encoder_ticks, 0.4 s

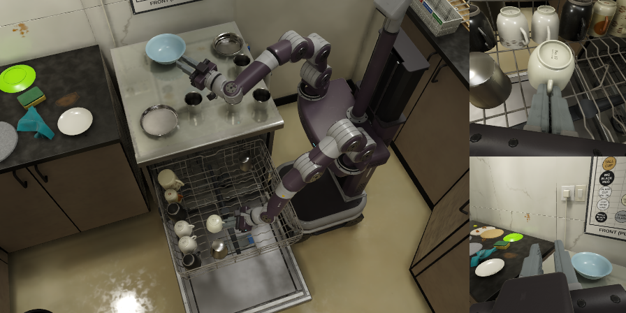R joints -21 14 29 63 84 -77 -82, 602 -210 1160, 57 -82 3, -81 -56 15, 21. L joints 11 37 81 37 -56 -32 -153, 576 191 594, 70 -31 -65, -40 -92 0, 7. Torso joints 526. Base. Camera 753 857 2241, -16 -50 -85, -95 31 0
1806,2209,2375,2765,3009,1169,1120,21,2174,2472,2967,2468,1413,1688,312,7,526,0,0,2048

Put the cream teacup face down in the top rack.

1804,2333,2314,2644,3189,1121,1147,21,2174,2471,2967,2468,1413,1686,313,0,525,0,0,2048
